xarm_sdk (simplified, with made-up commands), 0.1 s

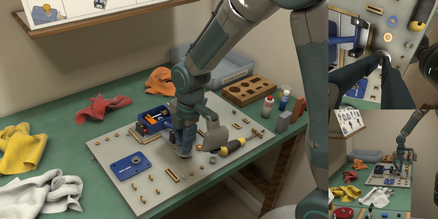R 456 -47 61, 0 0 -100, -99 12 0, 10. Base. Camera 13 436 695, 59 -53 -60, -66 -75 0
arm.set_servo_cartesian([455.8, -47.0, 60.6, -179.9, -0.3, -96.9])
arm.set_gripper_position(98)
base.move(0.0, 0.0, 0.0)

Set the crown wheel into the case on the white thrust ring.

arm.set_servo_cartesian([458.1, -47.3, 75.5, -179.7, -0.3, -96.9])
arm.set_gripper_position(73)
